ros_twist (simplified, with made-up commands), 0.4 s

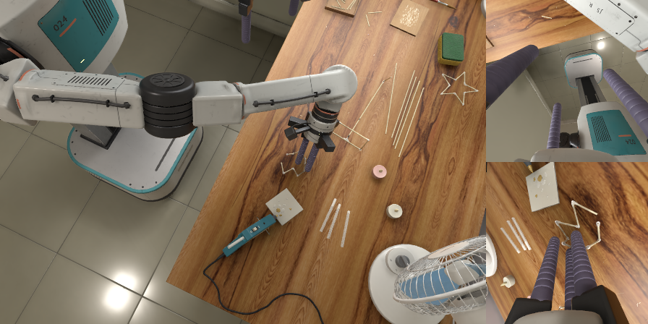R 724 -3 35, 7 -55 -83, -99 -10 -2, 24. L 506 126 380, 0 0 -100, 0 -100 0, 116. Camera 685 -339 977, -12 27 -96, 90 43 1

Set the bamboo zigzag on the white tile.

right_twist: {linear: {x: 0.000, y: -0.002, z: -0.002}, angular: {x: 0.00, y: 0.00, z: 0.02}}
right_gripper: {position: 0.000}
left_twist: {linear: {x: 0.000, y: 0.000, z: 0.000}, angular: {x: 0.00, y: 0.00, z: 0.00}}
left_gripper: {position: 0.116}
